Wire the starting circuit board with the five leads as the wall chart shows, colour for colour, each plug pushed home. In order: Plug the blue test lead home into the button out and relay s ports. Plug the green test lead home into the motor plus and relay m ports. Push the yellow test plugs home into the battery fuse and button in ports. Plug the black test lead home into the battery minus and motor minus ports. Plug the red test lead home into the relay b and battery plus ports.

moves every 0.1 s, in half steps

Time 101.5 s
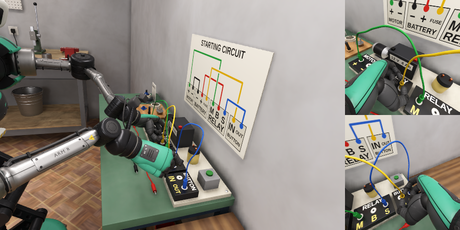C524 R505594374528574561591500458000t518538605i519560607m506545563r490543556l478542551e416559288 L500604423562574474461500408008t518470606i518436608m506457574r490460565l478461559e408553477

L498484501i501505500
L500484500i501505500
Li500505500
Lt500499500i500505500
Lt500499500i501505500
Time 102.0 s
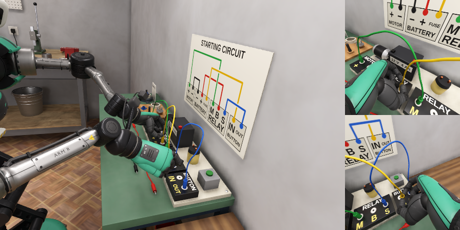C524 R505594374528574561591500458000t518538605i519560607m506545563r490543556l478542551e416559288 L500602423562574474462500408000t518465606i518444608m507456574r490460566l478461560e408552477

L498502501t500498500
Lt500497500i500500499
L499506498t500497500
L499508498t500501500i500501499
L499512498t500499498i501505498l501500499
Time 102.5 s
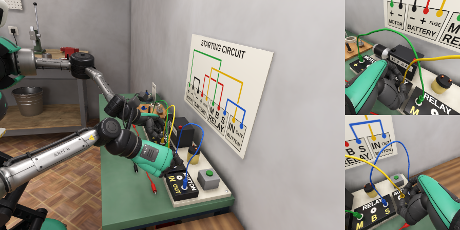C524 R505594374528574561591500458000t518538605i519560607m506545563r490543556l478542551e416559288 L500603423562574474462500408000t518463606i519444608m506456574r490460566l478461560e408553477

L500518500t500496497i501508497m500500497r500500497l501500497
L500526500t500493496i501510495
L499534498i501509496m500500497r500500497
L499532498m500500497r500500497l501500498
Lm500500497l501499498
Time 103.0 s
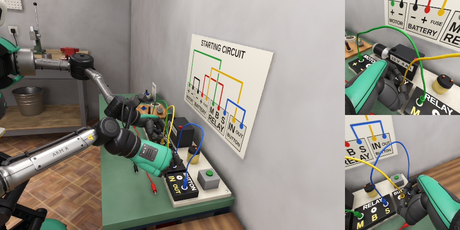C524 R505593374529574561591499458000t518538605i519560607m506545563r490543556l478542551e416559288 L500604424563573474462501408000t519464605i519445607m507456570r490460562l479461556e408554477

Lm500500497r500500497l501499498
Lm500500497r500500497l500500498
Ll500500498
L498518496t500494498i501506498m500500499r500500499l500500499
L498504496t499500500i500498500m500501503r500500502l500500502
L500492496t499505502i499492501m500500505r500499505l500501506
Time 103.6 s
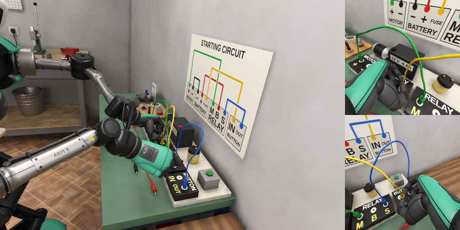C524 R505594374528574561591500458000t518538605i519560607m506545563r490543556l478542551e416560288 L500604424562574474461500408000t519464605i519445607m507457568r490460560l479460554e408553477

R502498499 L498480496t499506502i499491501l500501505
R504496500502508499500 L486464504t499506501i499491501m500500502r500500504l500501504
R510496502502516499500 L468456512499502498500i499496500m499500503
R513502505500530500500 L452462516499506498500t500501500i500499500r500500502
R518508507498546501500 L444474517500508500500
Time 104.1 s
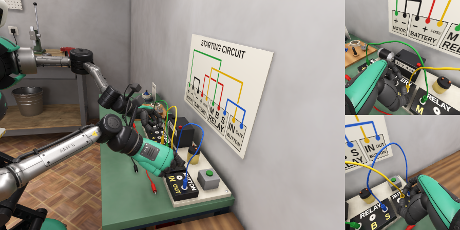C524 R508594374537574556583500445000t518538605i519560607m506545563r490543556l478542551e419561291 L493596426562574472459500409010t518470606i518435608m506457573r490460565l478461559e405549483

R519514509498556501500 L442488501501510502500i500501500m500500501
R518516507500558500500t501508497i501492496e543514569 L445492484500510500500
R516520506500558500500t501509496i501491495e540512572 L460494478500510500500
R513518505500556500500t502511495i502489494e538514577 L475496482500510500500
R508518508500544500500t502512493i502488493e528514564 L489500489501508502500
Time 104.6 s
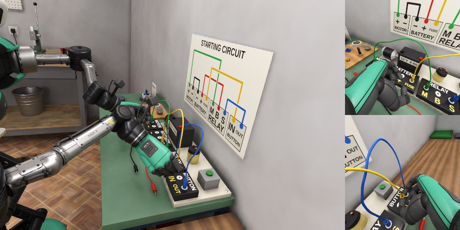C524 R513598375560574532547500412000t518538606i519560607m506545563r490543556l478542551e429565308 L483594422559574467451500413009t518471607i518436608m506457574r490459566l478461559e401548489

R507512506499528498500t502514492i503487492 L497502497500506500500
Rt502511494i502489494 L499500498500504500500
R500502500498504501500t501506497i501494497m500501499l500500499
Rt501504497
hold
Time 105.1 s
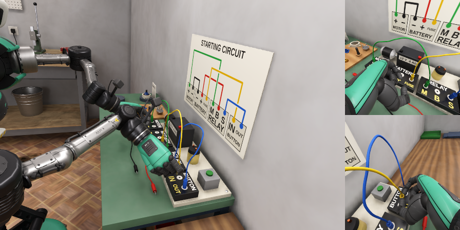C524 R514599376562574526539499408000t518538606i519560607m506545562r490543555l478542550e431566314 L482594422558574466449500414009t518470607i518436608m506457574r490459566l478461559e401548490

Rt501505497i500494497l501500500
hold
hold
R501500497
hold
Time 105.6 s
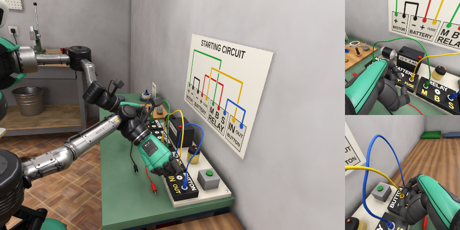C524 R514599375562574526539499408000t519537606i519560607m506546562r490543555l478542550e431566314 L482594422558574466449500414009t518470607i518436608m506457574r490459566l478461559e401548490

hold
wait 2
R507504506497500497500
R513508510494500496500
R513514510
R507516506
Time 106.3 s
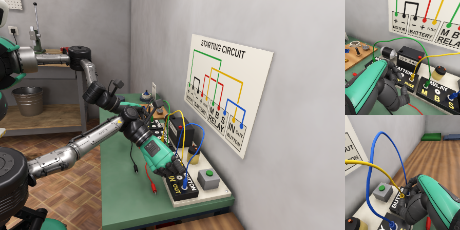C524 R516601377563574524539496408000t519537606i519560607m506546562r490543555l478542550e432567317 L482594422558574466449500414009t518470607i518436608m506457574r490459566l478461559e401548490

R503522501499500498500
R500522500t500506497m500500501
R500516500
hold
Rt500508496i501493497
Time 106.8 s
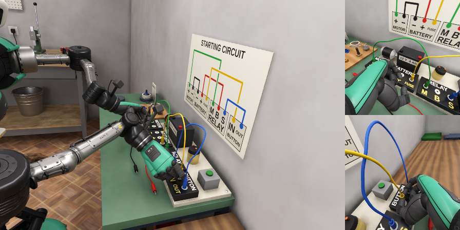C524 R516605377564573524539496408000t519537606i519560607m506546563r490543555l478542550e432568317 L482594422558574466449500414009t518470607i518436608m506457574r490459566l478461559e401548490

Rt500510495i501491496
Rt501511494i502490495
R500502500t501513493i502489494
R500510500
R500514500t500509495i501491495m500500499
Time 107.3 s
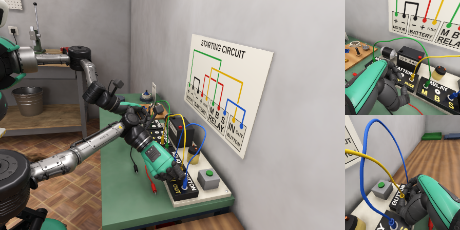C524 R517605377564573524539496408000t519538606i518560607m506546563r490543555l478542550e432569317 L482594422558574466449500414009t518470607i518436608m506457574r490459566l478461559e401548490

R500514500t500511494i502490495
R500510500t500507497i501494497
R500506500t500501500i500499500m500500501
R500502500t500499500i500501500m500500501
R500498500t500498500i500502500
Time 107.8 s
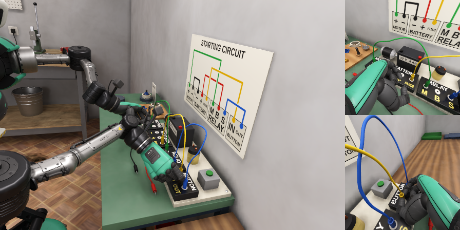C524 R516607377564573524539496408000t519537606i518560607m506546563r490543555l478542550e432569317 L482594422558574466449500414009t518470607i518436608m506457574r490459566l478461559e401548490

R502490499503500501500t500497500i500503500
R504484498506500504500t500497500i499503500
R504482498506500504500i499503500 L500498500
R502490499503500503500i499503500
hold
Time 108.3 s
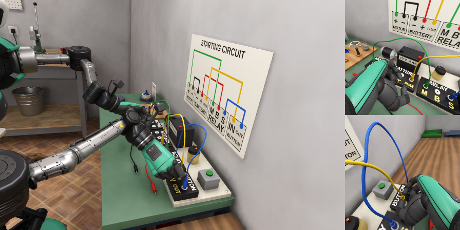C524 R517604377562574526539500408005t519534606i518563607m506546563r490543555l478542550e432568317 L482594422558574466449500414009t518470607i518436608m506457574r490459566l478461559e401548490

hold
hold
R501490497t499504500i500497501m500498511r500497511l501497509
R503482497
Ri500496501r500498509
Ri501495500l500500503
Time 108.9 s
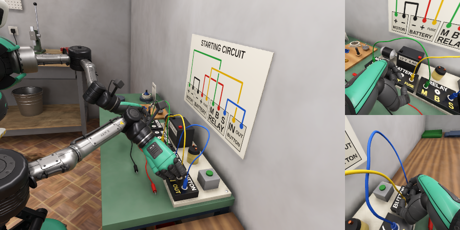C524 R517602377562574526539500408000t518537606i518561608m506543573r490540566l479539559e432568317 L483594422558574466449500414009t518470607i518436608m506457574r490459566l478461559e401548490

Ri501495500
Ri501495500
Rt500501500i501495500
R500502500t500502501i500495500
R500506500t500499500i500498499
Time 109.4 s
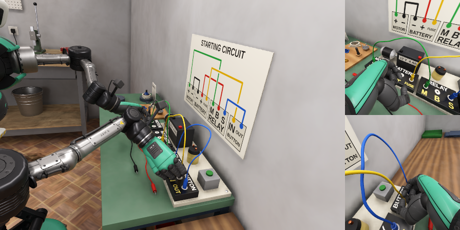C524 R517602377562574526539500408000t518537606i519555609m506544574r490540566l479539560e432568317 L483594422558574466449500414009t518470607i518436608m506457574r490459566l478461559e401548490

R500510500t500504498i500495497m500500499r500500498l500500498e500496500
R500516500t501507496i502492495m500500497r500500497
R500522500t501508496l501500497
R498532501m500500497r500500497l501501497
R498538501i500492496m500500497r500500497
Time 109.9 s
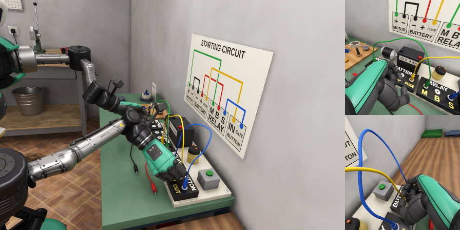C524 R517604377563573526539500408000t519538605i521554607m506544571r490540563l479539557e432568317 L482594422558574466449500414009t518470607i518436608m506457574r490459566l478461559e401547490

R500530500m500500497l500500498
Rm500500497r500500497l500500498
hold
Rt500507498m500500497r500501497l500501498
hold
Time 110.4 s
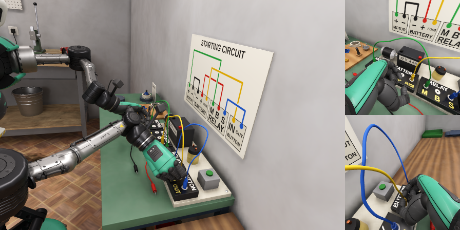C524 R518604377564573526539499408000t519538604i519553606m506544567r490540559l479540554e432568317 L482594422558574466449500414009t518470607i518436608m506457574r490459566l478461559e401548490

Rm500500497r500501498l500501498
hold
hold
Rm500501499r500501499l500501499
hold
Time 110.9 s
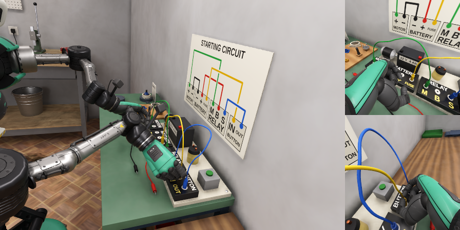C524 R518604377564573526539499408000t519538604i519553606m506544564r490541557l478541552e432568317 L482594422558574466449500414009t518470607i518436608m506457574r490459566l478461559e401547490

hold
Rm500501499r499501499
hold
hold
hold
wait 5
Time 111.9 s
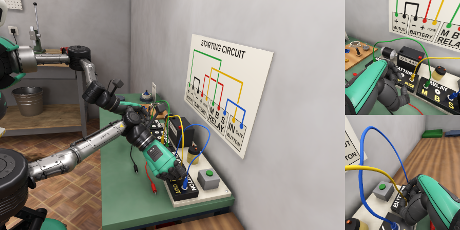C524 R518604377564573526539499408000t519538604i519553606m506545562r490543556l478542551e432568317 L482594422558574466449500414009t518470607i518436608m506457574r490459566l478461559e401547490

hold
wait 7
R496516500t500506499i501494498m500499501r500500501
R496502500t499501500i500501500m500498504r500499502l500500502 L503502501
R498496501t499494502i499508501m500500506r500498505l501497505 L500502504500502500500
R498492501t499492503i498510501m500498508r500498509l501496506 L494500511501506502500
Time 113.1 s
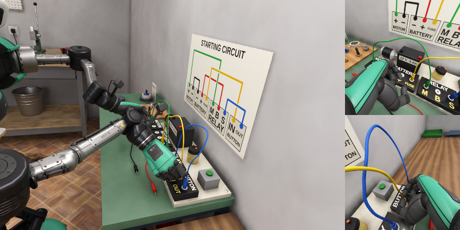C524 R517604377562574526539500408000t518537605i519555607m506544566r490541558l478541553e432568317 L482595423558574466449500414009t518470607i518436608m506457574r490459566l478461559e400548490

R497482499t499491503i498510501m500500504l501498506 L488500523502510506500
R495474498t500495500i499508500m500500502 L482502534506516508500
R486468493500492500500t500499499m500500502l500500502 L477504547511520515500
R476470489499482503500i499503500m500500504l500500501e490480456 L471506558515522520500
R463476485495468509500i500500501 L467506566517524523500
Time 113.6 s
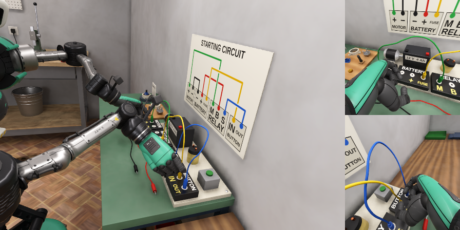C524 R514597376559575531547500411010t518530606i517567608m506543573r490540566l478539559e431565312 L476596434543583464436500424009t518470607i518436608m506457574r490459566l478461559e392545500

R452484486491458515500i500498500 L463506570519526524500
R446492497483448520500i500497500 L462506573521526524500
R448500511478444525500 L462506573523524523500
R452504525472442525500 L462508575525524522500
R454506530468442522500e500476496 L464508574526524519500e453486527
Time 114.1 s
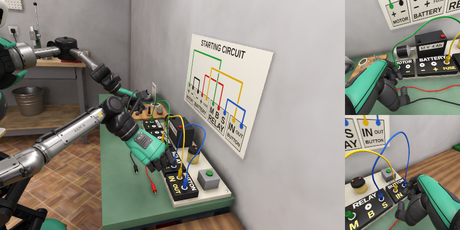C524 R500596378526590536582499443009t518530606i518564608m507543574r490540566l478539559e426561300 L466598454518595476420500440009t518470607i518436608m506457574r490459566l478461559e378542510

R456508534465442519500 L464508574528526519500e453488522
R458508533463442516500 L462508573528526519500e456494519
R459510537464442513500 L462508573528524519500e454498520
R460510539463442509500 L462508573529524516500
R461510541460442504500 L464508572530524513500
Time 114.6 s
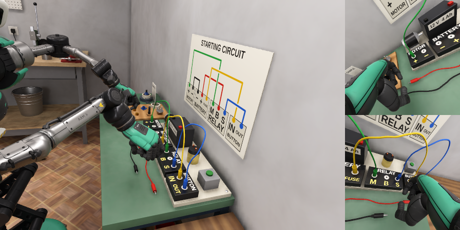C524 R489599386503599514599499486009t518530606i518564608m507543574r490540566l478539559e428556304 L457600472502600496410500457009t518470607i518436608m506457574r490459566l478461559e365540516

R460514539461444499500 L464510572530524513500
R461512536462448497500 L464510568532520513500
R466514532463456494500 L468510562531516511500
R474514526466470491500 L475510548525510509500
R482516519470484491500e515488539 L481512537521506508500
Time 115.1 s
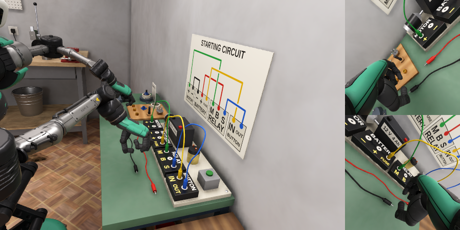C524 R480602394507597479596499529009t518530606i518564608m507543574r490540566l478539559e433554313 L448603490493597524404500473009t518470607i518436608m506457574r490459566l478461559e356543519

R489514509480492493500 L490514522516502506500
R497510503488498497500 L495512509510500502500
R500506500493500499500 L498508501504500500500
hold
hold
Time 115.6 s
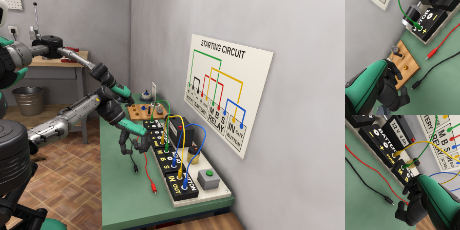C524 R479604394510595470595500531009t518530606i518564608m507543574r490540566l478539559e434553317 L447605493492595530404500474009t518470607i518436608m506457574r490459566l478461559e356543519

R497512499479500492500 L499512498523498508500
R496526500456500484500 L497526497546498515500
R497538503442500481500 L498538496560498518500e599488466
R499542503442502481500 L499544498560496518500
R496542502454500485500e506508576 L499540498548496514500
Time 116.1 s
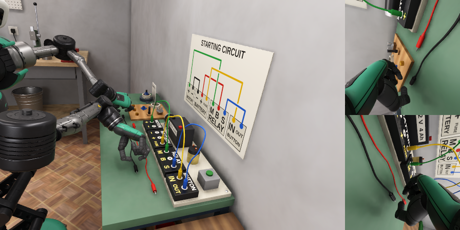C524 R479611393520574436595500530009t518530606i518564608m507543574r490540566l478539559e437554332 L446612494480574565404500471009t518470607i518436608m506457574r490459566l478461559e373541512

R496536500471500488500 L497536497530498509500
R497528499486500493500 L497528499514500503500
R497522499 L495522498505500502500
R496514500500502500500 L479514492501494502500
R493510499 L466510486500490500500
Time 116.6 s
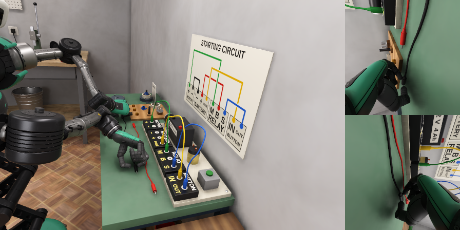C524 R478617393522567429596500529009t518530606i518564608m507543574r490540566l478539559e437557340 L443618493476566571405500468009t518470607i518436608m506457574r490459566l478461559e381544508

R493510499 L471510488499492498500
R497514499t500502500i500497500 L485516496t500497500
R500512500t500504500i501495500 L495514498t500495500
hold
Rt501503500i501495500 L501508502499500503500
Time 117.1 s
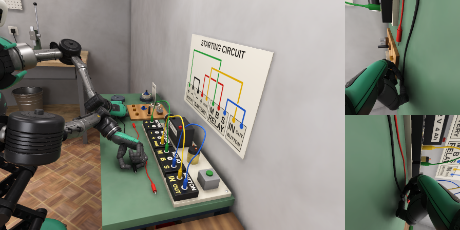C524 R478618393522567429596499529005t517533606i518562608m507543574r490540566l478539559e437558340 L440619492475567570406501466006t516467606i517435608m506457574r490459566l478461559e382545508

R497510499499500503500t501502500i501494500
R497510499t501502500
Ri501494500 Lt501502500
Rt500502500 Lt502499499i501504499m500500499r500500499l500499499
Rt500502500i501494499 L500506500t502496497i501507497m500500497r500500497l501500497
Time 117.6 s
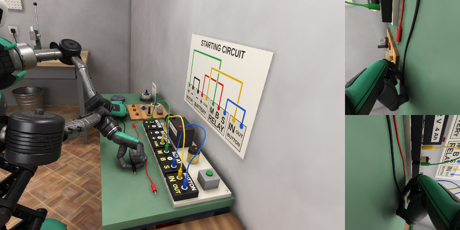C524 R478618393522567429596499529001t517535606i518560609m507543574r490540566l478539559e437558340 L440619492475567570406501466005t516466606i518436607m506457573r490459565l478461559e382545508

Rt500499500i500498499 Lt502494497i501508497l501499497
Rt501501499i501496498 Lm500500497r500500497
Rt501504497i501493496m500500497r500500497l501501498 Lm500500497r500500497l501499498
R497508499t501506497i502491496 Lm500500497l500500498
R497502499m500500497l501501497 L500498500t501496499i501505499m500500497r500500497l500500498
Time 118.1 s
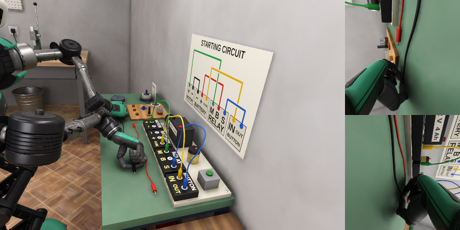C524 R478618393522567429596499529000t518536605i518558607m507544571r490540563l479540557e437558340 L440619492475567570406501466000t517463604i518440605m506457568r491459561l479460555e382545508

R497494499m500500497r500500497 L500490500m500500497r499500497l500500498
R497482499m500500497l500500498 L500478500i501506499m500500497l500499498
R500470500i501494497m500500497r500500497l500500498 L500468500t500497499i500504499m500500497r500499497l500499498
R500476500t500503498i500496498m500500497r500500497l500500498 L500476500t500499500i500501500m500499498r500499498l500499498
Rt500502499i500497499m500500497l500501498 Lr500499499
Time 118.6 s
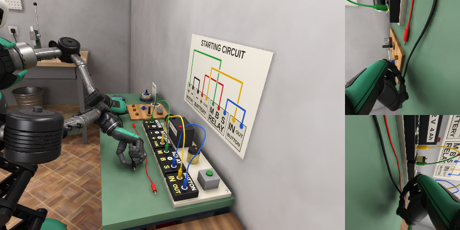C524 R478614393522567429596500529000t518535606i519557608m507544567r490540560l479540554e438556339 L440615492475567570406500466000t517464605i518441607m506456564r490459557l478459552e380543509

Rr500501498l500501498 Lt500498499m500499500r500499500
R500500500m500501498 Li500502499l500500501
Rm500501499r500502499 Lm500500501
hold
hold
R498500501 Lr500500501
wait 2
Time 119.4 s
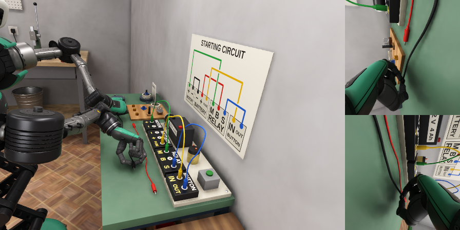C524 R478614393522567429596500529001t518535606i519557608m507545565r490542558l478541553e438556339 L440615492474567570406500466000t517464605i518441607m506456565r490458558l478459553e380543509

hold
R498494501t501506498i501494497 L499496498t501495498i501504498
R499490503503500501500t501507497i501493496m500500499r500500499l500500499 L501492497497500499500t501494498i501505498m500500499r499499499l501500499
R498480505510502502500r500501498l500501499 L502484495492498497500m500499499r499499498
R498472510518504506500e501486487 L502478495484496494500t501494497i501506498m500499498
R501462517530510509500m500500499e500484480 L506468493470492487500l500499499
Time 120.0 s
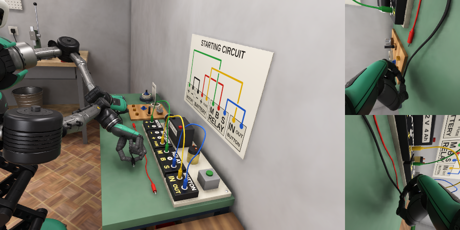C524 R477611394519572433596500528001t518535606i518557608m507545564r490543556l478542552e438554337 L441612491475571566406500465000t518463606i518441607m506455564r490457557l479459552e378542510

R503454523541516510500l500500499 L509462492460488482500
R504448529550522511500 L514458492452484479500
R505444533554526509500 L518454490450480476500
R507444536556528509500 L520450491449478472500
R508446540557528506500e498500486 L520452491450476469500
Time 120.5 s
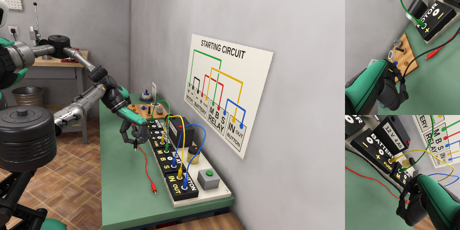C524 R478599403503595468600500508001t518535606i518557608m507545563r490543556l478542551e437554332 L445602487484595528413500451000t518463606i519441607m506455563r490457556l478458551e365541516

R506450545557530502500 L522454491452476468500
R507454551558530499500 L526454489455476465500
R507466556557528495500 L529460486456478464500
R508476560556528493500 L532464484456478462500
R506486565556528489500t501508496i502492496 L537472480457478462500
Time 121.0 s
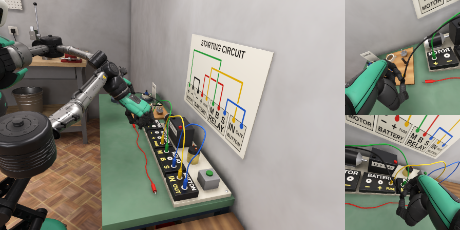C524 R480589419504598518598500482001t518535606i518557608m507545563r490543556l478542551e437557332 L453592482512598486425500434000t518463606i519441607m506455563r490457556l478458551e355543519

R508494569557530486500t501507497i501493497e498530516 L541480478461476460500t501493497i501506497
R509502568555530485500t501508496i501492496 L542488476463476459500t501494497
R515508565549530483500 L544496475467476460500
R523516558540528483500t501510495i502491495 L545502474474478465500t501493496e524504494
R529528548529526486500t501508496i502492496m500501499 L545508474482480473500t501494496
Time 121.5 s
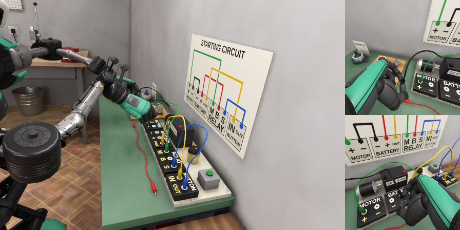C524 R485589437526579555590500457001t518535606i518557608m507545563r490543556l478542551e436566339 L465588474548580464441500420000t518463606i519441607m506455563r490457556l478458551e356546519

R535536531517522493500t501510495i502491495 L541512478488482483500
R533542516507516497500t501511495i502489494 L530522485495486493500t500493496
R527534508503510497500t502513494i502488493 L522522495499492498500t500494497
R517528508t501511494i501489493 L513522501
R508518508500502500500t501506497i499493496 L505516502
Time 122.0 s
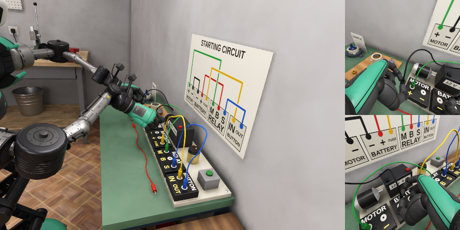C524 R493598442537574557584500446000t518536606i522557609m507545562r490543556l478542551e434570347 L473593471558574466449500414000t517463606i519441607m506455563r490457556l478458551e364547516

R505510507 L503510501
R502504504
R500502500
hold
hold
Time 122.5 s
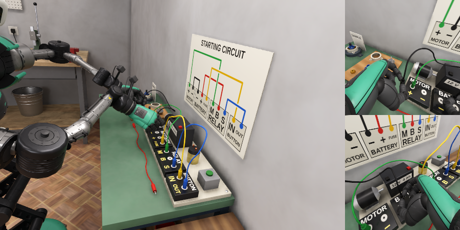C524 R493599443537574556584500445001t518535606i519557609m507545562r490543556l478542551e433571348 L474594471558574466449500414000t517463606i519441607m506455563r490457556l478458551e365548516

hold
hold
R502504506499500498500
R507510512498500496500
R507516512
R505518507
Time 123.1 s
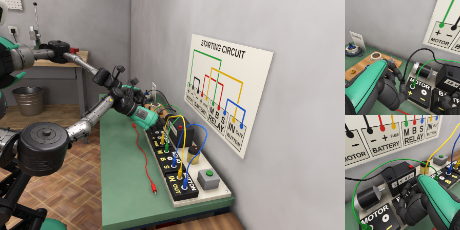C524 R495602445538574556584498446001t518535606i519557609m507545562r490543556l478542551e433571350 L474594471558574466449500414000t517463606i519441607m506455563r490457556l478458551e365548516

R501520502
R500520500e502504499
R500514500
hold
Rt501509495i501492495
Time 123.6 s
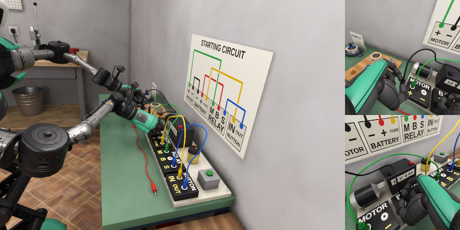C524 R495605445538574556584498446001t518535606i519557608m507545562r490543556l478542551e433573350 L474594471558574466449500414000t517463606i519441607m506455563r490457556l478458551e365548516

Rt501507496i501493496
R500502500
R500508500
R500514500t501507497
R500514500t501509496i501492496
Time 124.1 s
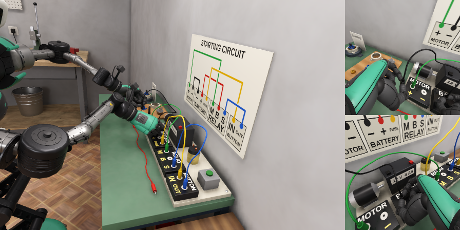C524 R495606445538574556584498446001t519535606i519557608m507545562r490543556l478542551e433573350 L474594471558574466449500414000t517463606i519441607m506455563r490457556l478458551e365548516

R500510500t500507497i501493497
Rt500502499i500498499
R500502500t500499500i500501500
R500496500t500498500
R500490500t500497500i500502500
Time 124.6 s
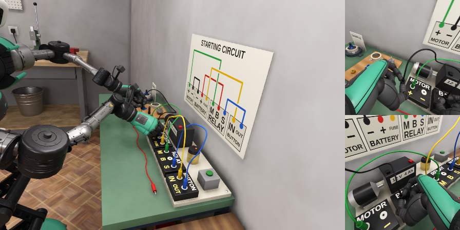C524 R495607445538574556584498446003t519534606i519558608m507545562r490543556l478542551e433573350 L474594471558574466449500414000t517463606i519441607m506455563r490457556l478458551e365548516

R501484502501500502500t500497501i500503500
R500482504t500496501i500506500m500499502r500499501l500499501
R500486504501500502500t499498501i499505500m500498506r500500503
Rt499499500m500498507r500499504l501498505
Rm500499507r500497504l501499504
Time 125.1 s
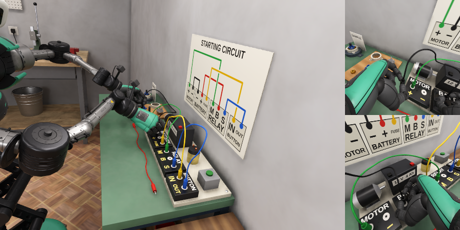C524 R495604446537574556584500446008t518530607i518564608m507543568r490542559l478540554e433572351 L474594471558574466449500414000t517463606i519441607m506455563r490457556l478458551e365548516

Rt499500500m500500506r500498506l501499506
Rt499503500i500497500m500500505r500499506l501499505
R499492498t499505500i500494500
R499486498
Ri501494500
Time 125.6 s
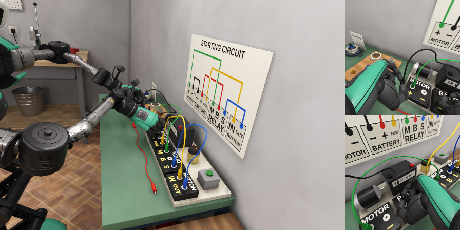C524 R495602446537574556584499445001t517535607i518559608m507543574r490540566l479539559e433572351 L474594471558574466449500414000t517463606i519441607m506455563r490457556l478458551e365548516

Ri501494500
Rt500501500i501494500
Rt500502500i500494499
Rt500503500i500500499
R498502501t501501499i501497498
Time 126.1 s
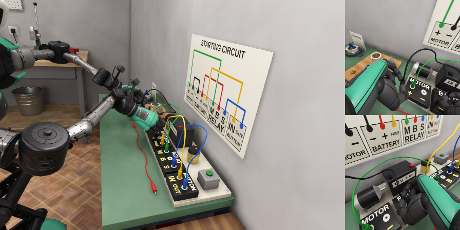C524 R495602446537574556584500445000t517536607i519555609m507543574r490540566l479539560e433572351 L474594471558574466449500414000t517463606i519441607m506455563r490457556l478458551e365548516

R498504501t501504497i501494496m500500498r500500498l500501498
R500508500t501506496i502490495m500500497r500500497l501500497
R500514500t501507496m500500497
R500524500m500500497r500500497l501500497
R501532502m500500497r500500497
